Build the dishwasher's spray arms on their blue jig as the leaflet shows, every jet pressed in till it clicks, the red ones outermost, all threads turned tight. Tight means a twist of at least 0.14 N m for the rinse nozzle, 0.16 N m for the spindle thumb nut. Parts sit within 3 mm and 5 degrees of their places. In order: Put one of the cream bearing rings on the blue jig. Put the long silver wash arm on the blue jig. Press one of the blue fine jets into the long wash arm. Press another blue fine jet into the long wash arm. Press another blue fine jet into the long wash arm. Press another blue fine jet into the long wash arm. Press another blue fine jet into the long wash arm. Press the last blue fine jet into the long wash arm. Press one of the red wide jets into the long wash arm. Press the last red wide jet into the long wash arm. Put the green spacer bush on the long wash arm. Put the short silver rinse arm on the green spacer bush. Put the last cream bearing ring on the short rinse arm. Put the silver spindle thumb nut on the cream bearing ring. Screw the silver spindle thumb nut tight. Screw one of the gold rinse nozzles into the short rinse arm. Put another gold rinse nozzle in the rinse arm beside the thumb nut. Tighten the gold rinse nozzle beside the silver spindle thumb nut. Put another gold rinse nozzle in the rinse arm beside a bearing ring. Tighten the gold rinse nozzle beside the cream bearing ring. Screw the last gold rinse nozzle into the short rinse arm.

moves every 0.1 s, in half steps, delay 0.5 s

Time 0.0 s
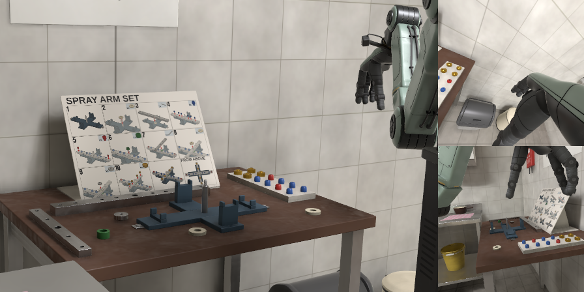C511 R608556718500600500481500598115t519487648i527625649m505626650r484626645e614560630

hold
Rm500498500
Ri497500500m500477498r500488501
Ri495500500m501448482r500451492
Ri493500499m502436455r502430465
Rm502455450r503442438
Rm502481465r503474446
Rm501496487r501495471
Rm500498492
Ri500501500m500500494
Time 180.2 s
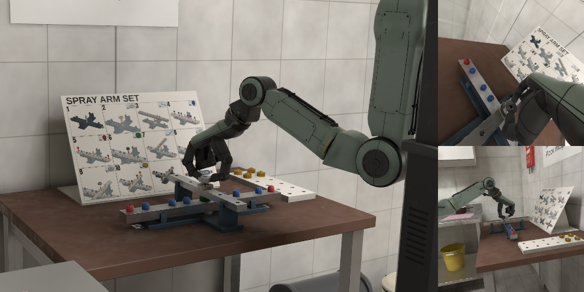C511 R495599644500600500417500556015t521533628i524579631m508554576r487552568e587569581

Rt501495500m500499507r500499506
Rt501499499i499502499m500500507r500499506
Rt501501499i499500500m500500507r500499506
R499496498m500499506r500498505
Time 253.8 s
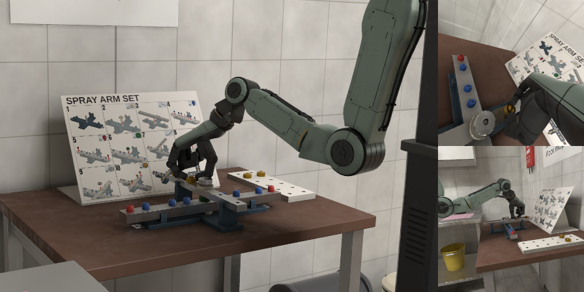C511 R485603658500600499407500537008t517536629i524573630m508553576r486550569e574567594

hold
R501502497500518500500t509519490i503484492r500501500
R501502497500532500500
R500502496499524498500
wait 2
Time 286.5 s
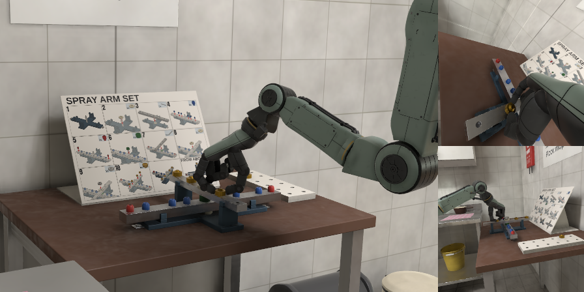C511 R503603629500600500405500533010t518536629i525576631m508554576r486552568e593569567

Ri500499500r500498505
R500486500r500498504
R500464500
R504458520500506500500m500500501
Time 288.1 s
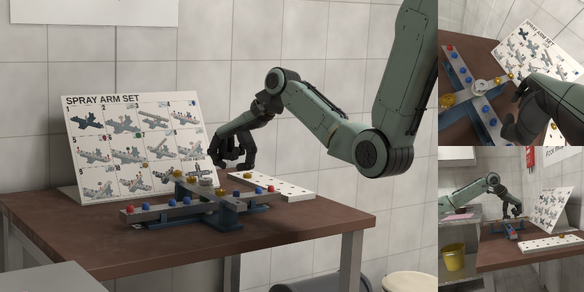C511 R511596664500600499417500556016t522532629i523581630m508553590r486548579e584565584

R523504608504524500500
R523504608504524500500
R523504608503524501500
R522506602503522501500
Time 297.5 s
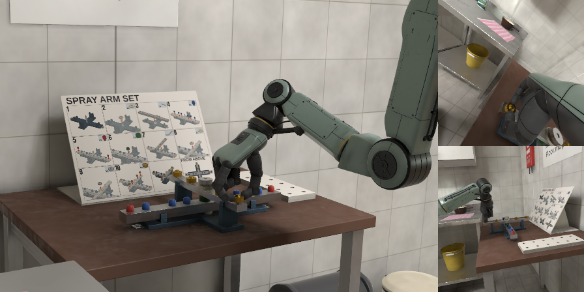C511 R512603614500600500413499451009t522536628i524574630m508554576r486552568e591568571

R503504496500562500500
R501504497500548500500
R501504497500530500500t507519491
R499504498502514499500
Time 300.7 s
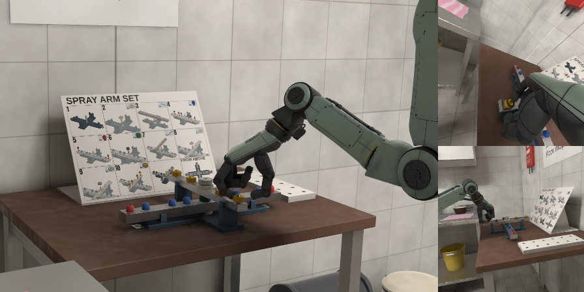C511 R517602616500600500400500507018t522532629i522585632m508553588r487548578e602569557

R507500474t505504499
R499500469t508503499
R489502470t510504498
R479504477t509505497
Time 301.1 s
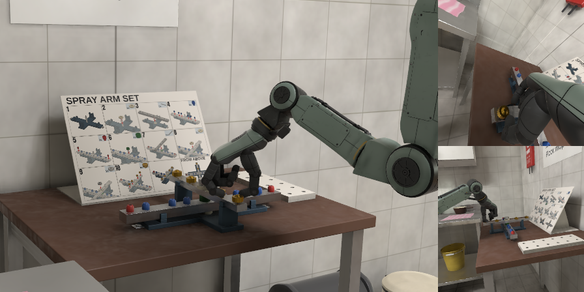C511 R509602617500600500400500507017t519529629i523578630m508553588r487548578e598569562

R478504484t506507497
R521504493t501507497
R566500497t499504498
R553498502t497500500
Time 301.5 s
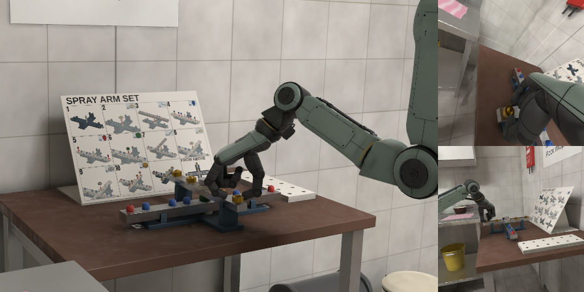C511 R511602614500600500400500507018t519530630i523580631m508553588r486548579e600569560

R511498508t496497502m500499501
R490502516
R491504525i500496498
R501502529t499499500
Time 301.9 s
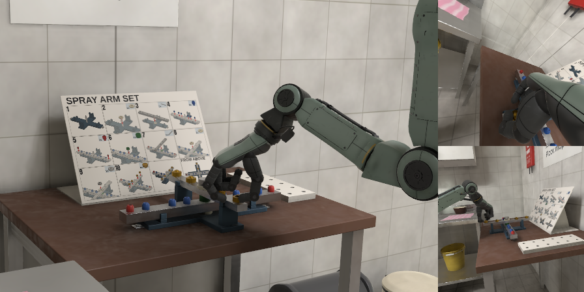C511 R513603610500600500400500507012t527536627i523580631m508553588r486548579e602569558

R513500525i499496499
R517498516
R512500510i500494498
R471502506i501493497
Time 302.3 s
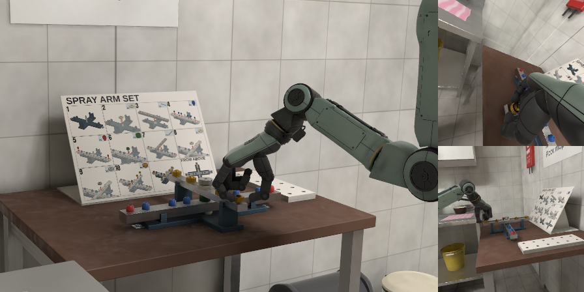C511 R515602612500600500400500507014t523534629i524582631m508552589r486548579e604569555

R435502505i501492497
R453498500i500497499
R491498491i500502501
R508500480t504503498
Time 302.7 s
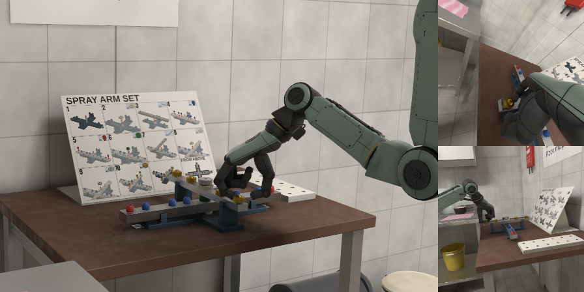C511 R517602616500600500400500507016t522533629i522584632m508552589r486548579e602569557

R506500472t505502499
R499500469t508502499
R490502469t510502498
R478504475t510504497
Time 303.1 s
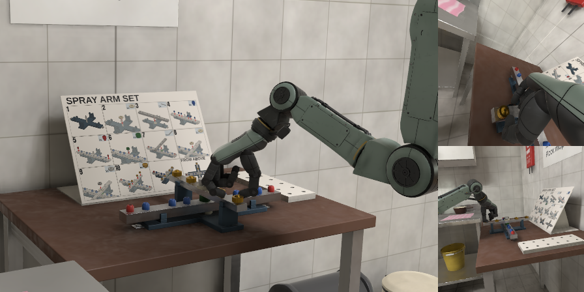C511 R509602618500600500400500507015t519531630i524577629m508552589r486548579e598569562

R477502483t507505496
R520502492t502505497
R566502497t500503498
R551498503t497500501
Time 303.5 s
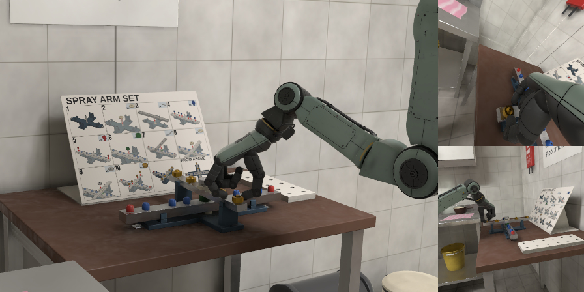C511 R511602614500600500400500507017t518530630i523579630m508552589r486548579e600569560

R511498508t496498502
R491502518t496498502
R492502527i499497499
R501500529
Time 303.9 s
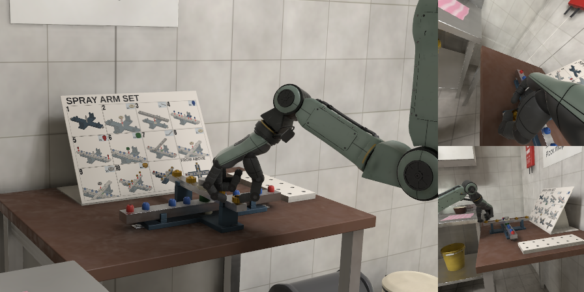C511 R513603610500600500400500507012t527534627i523579630m508552589r486548579e603569557

R511500526i499497499
R517500516i500496499
R512502510
R471502506i501493498
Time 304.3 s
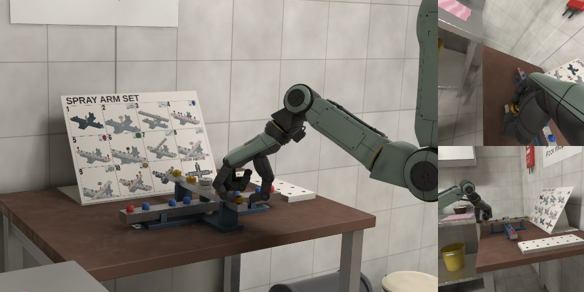C511 R515602611500600500400500507015t523533629i524582631m508552589r486548579e604569555

R435502505i501492498
R453498500i500497499
R491498491i500502500
R506500481
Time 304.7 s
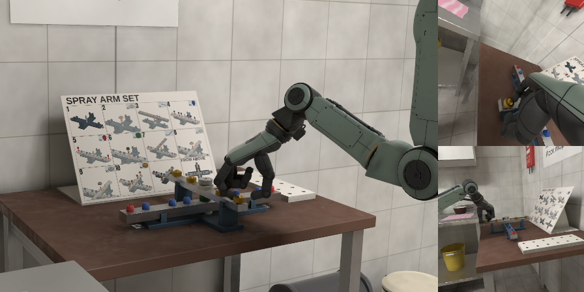C511 R517602616500600500400500507017t522533629i522585632m508552589r486548579e602569557

R504500473t505503498i500502501
R498500470t507503498
R489502470t510503497
R478502475t509505497
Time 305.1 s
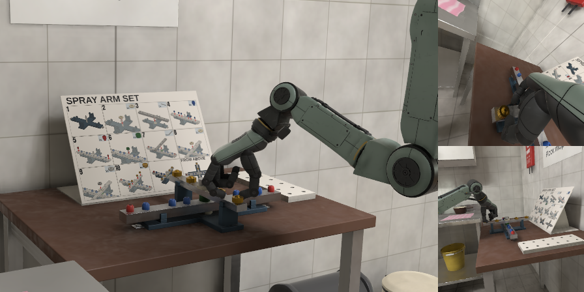C511 R509603618500600500400500507016t519530630i523577630m508552589r486548579e598569562

R478502484t506506496
R521502493t501506497
R566500497t499504498
R551498503t497500501
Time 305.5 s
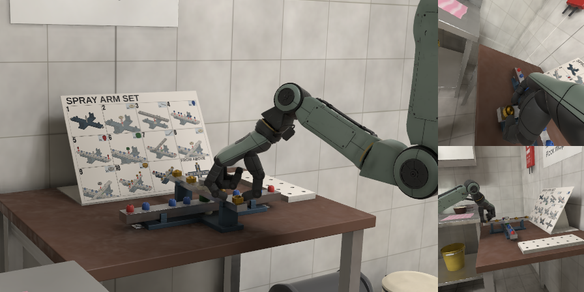C511 R511602614500600500400500507017t519530630i523580631m508552589r486548579e600569560

R511498508t496497502
R491502518
R491502525i499497498
R500502530i499497499
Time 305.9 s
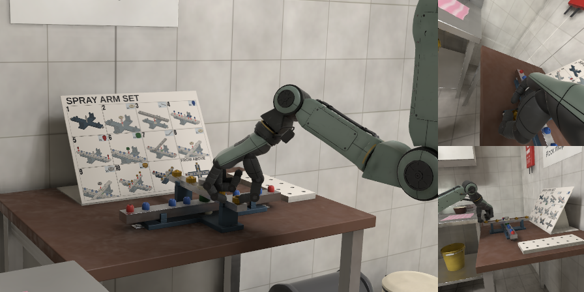C511 R513603610500600500400500507012t527535627i523580631m508552589r486548579e603569557

R511500526
R518500518i500496499
R520502508i500494498
R513502502i501493497
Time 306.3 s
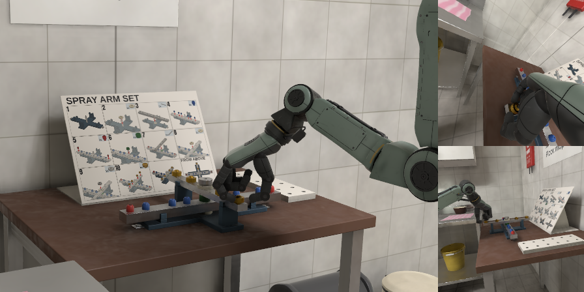C511 R516603611500600500400500507015t523533628i524582631m508552589r486548579e605569555

R508502498i501491497
Ri501490497
Ri501490497
R497500495i501490496
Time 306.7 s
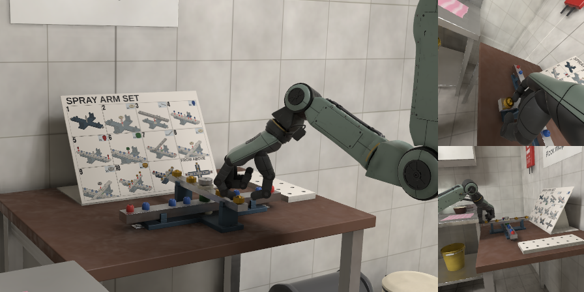C511 R517603617500600500400500507017t523533628i522585632m508552589r486548579e603569557

R461500495i501490496
R431500498
R451498497
R488500490i499504502
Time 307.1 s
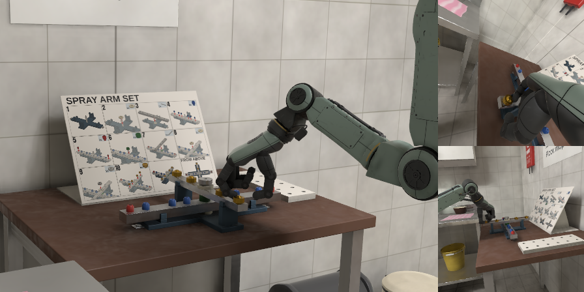C511 R518603617500600500400500508016t523533629i522583631m508552589r486548579e603569557

R503502480i499506503
R504500473t505503498
R498500470t507502499
R489502470t510503498i500501500
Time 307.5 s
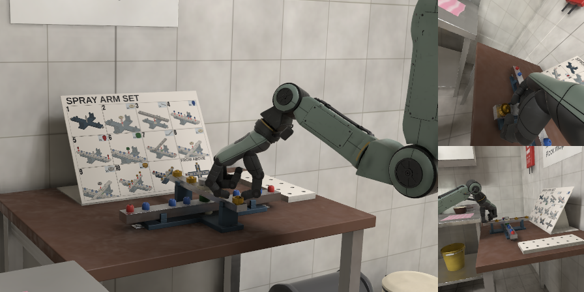C511 R510603617501600500400501507015t520530630i524574628m508552589r486548579e599569561

R476502476
R476502484t506505497
R520502494
R566502497t499503499
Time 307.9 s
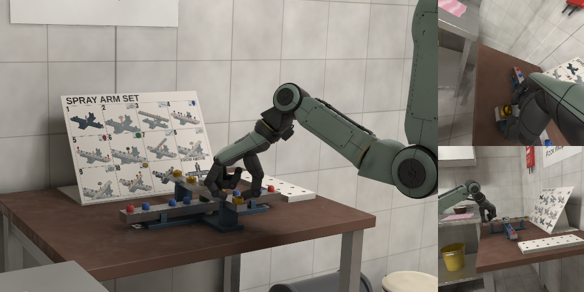C511 R511603615500600500400500507016t516531630i523579630m508552589r486548579e600569560

R552500500t497500500
R510498506t496498501
R490502519
R490502528i500496499
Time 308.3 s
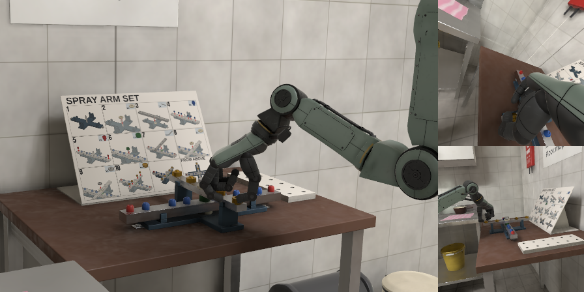C511 R509603610500600500400500507014t527533628i523580630m508552589r486548579e601569559

R500500530i499497499
R511500526i499496499
R517500516
R511500508i500493498
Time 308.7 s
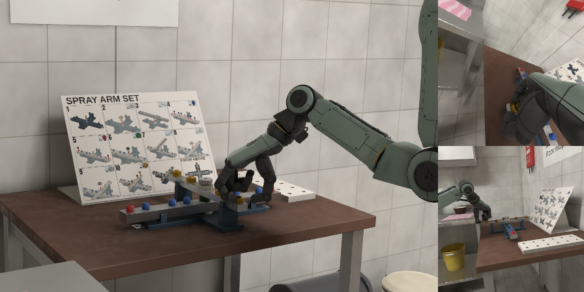C511 R517603610499600500400499507014t524534628i524582631m508552589r486548579e605569554

R470502507i501492497
R435502505i501491497
R453498500i500497499
R489498492i499502501
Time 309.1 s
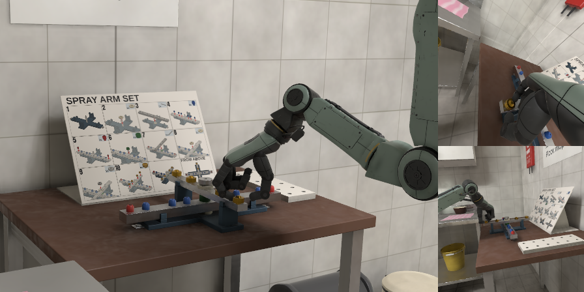C511 R517603616500600500400500507017t523533628i522585632m508552589r486548579e603569557

R503500480i499503501
R503500471t504503499
R497500468t507502499
R487502471t509503498i500501500
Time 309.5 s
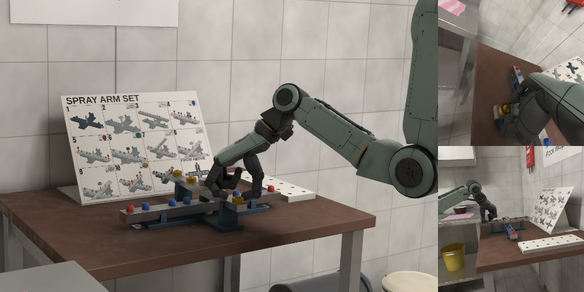C511 R510603618501600500400501507016t520529630i524577629m508552589r486548579e599569561

R477502478t508504497
R474502484t507505496
R495502491t504507495
R527502499t500505497
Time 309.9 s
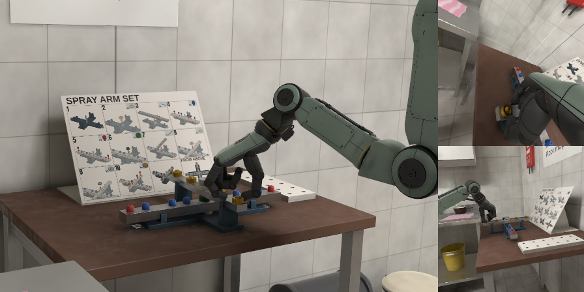C511 R511603615500600500400500507016t517531630i523579630m508552589r486548579e600569560

R530500514t498502499
R514500522t496498502
R500502518
hold
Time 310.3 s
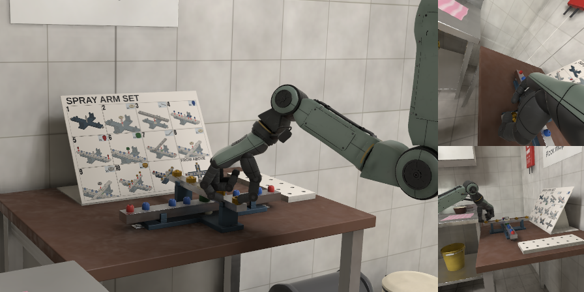C511 R508603610500600500400500507015t527532628i523580630m508552589r486548579e601569559

Rt499499501
hold
hold
hold
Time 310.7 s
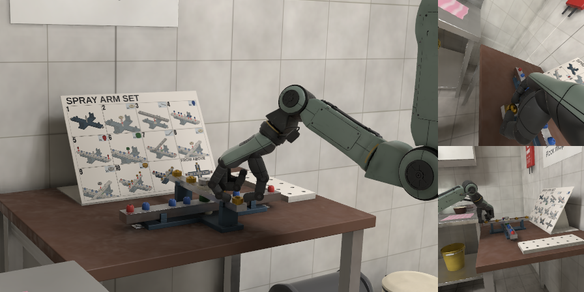C511 R513603613499600500400499507013t524534627i523580630m508552589r486548579e602569558

Rt499503500i500497500
Rt499505500i500495500
Rt500503500
R500500500500502500500t500499500i500495500
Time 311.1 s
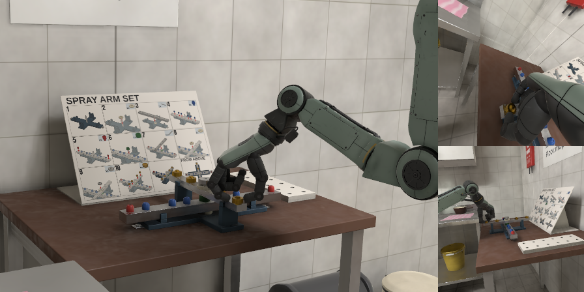C511 R513603614500600500400500507014t523533629i523580630m508552589r486548579e602569558

Ri500499500
R500500500500502500500t501506497i501494497m500500498r500500499
R500500500500506500500t502515494i502488494m500500496r500500496
R500500500500510500500t502519491i503484491
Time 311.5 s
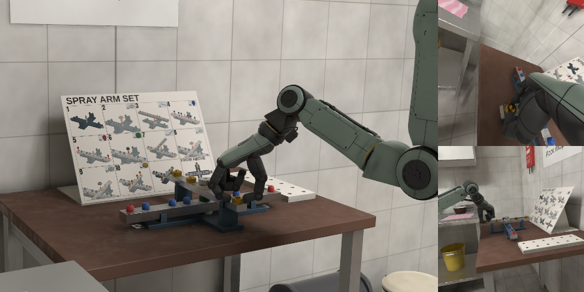C511 R513603614500600500400500507011t522535629i523577630m508552589r486548579e602569558

R502498499500518500500t502518492i503485492m500500496r500500496
R500498500500528500500t502519492i503483492m500500496r500500497
R500500500502542499500m500500496r500500497
R503500501502552499500t504518492i503483491m500500496r500501497
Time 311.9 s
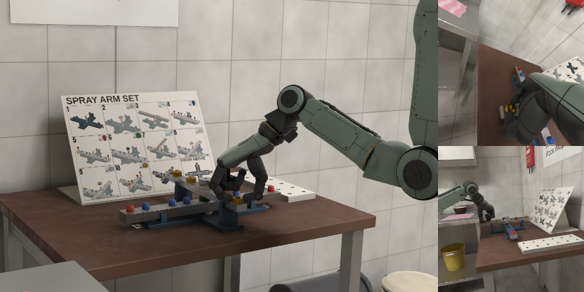C511 R513603614500600500400500509009t522535628i524574630m508552588r486548579e602569558

R503500501500554500500m500500496r500501497
R503500501500556500500
R503500501500556500500t506518491m500501497r500501497
R502500499500554500500
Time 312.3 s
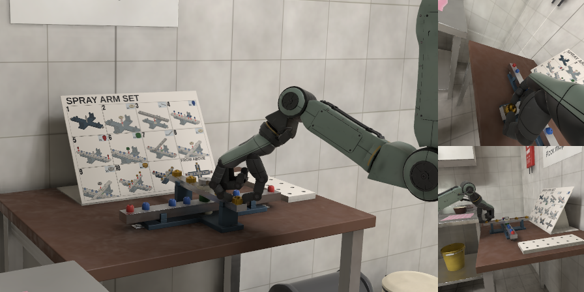C511 R513603614500600500403500526008t520536628i524574630m508552583r487549573e604569556

R502500499500542500500
R499500498500528500500t507518492m500501499r500502499
R499500498499514498500
hold
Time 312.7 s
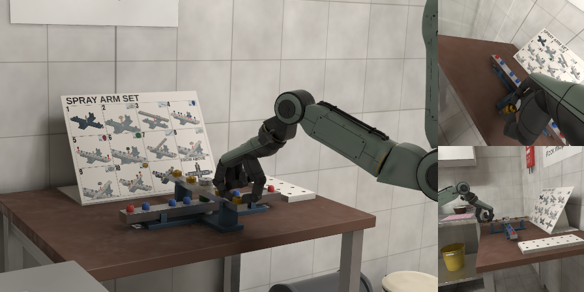C511 R513603614500600500422500563008t518537628i524574630m508552578r486550570e609569553

hold
hold
R497500499500502500500
hold
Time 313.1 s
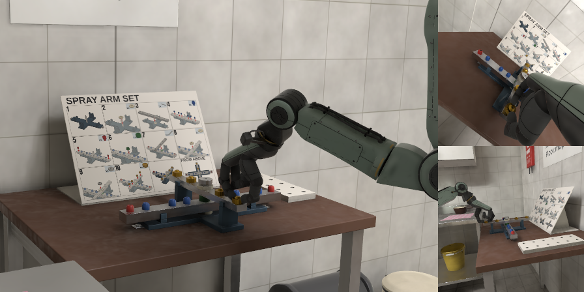C511 R514603614499600500442499581008t518537628i524574630m508554576r486551568e610569555

Rt509518491
hold
R499500498500502500500
R498500496500518500500
R498500496500530500500
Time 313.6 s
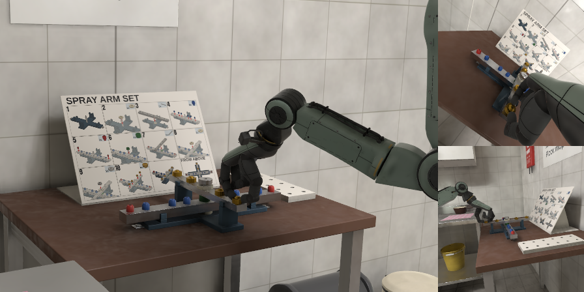C511 R514603614500600500443500582008t518537628i524574630m508554576r486552568e609569555

R496500497500522500500
hold
hold
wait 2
Rt505510496i501492496
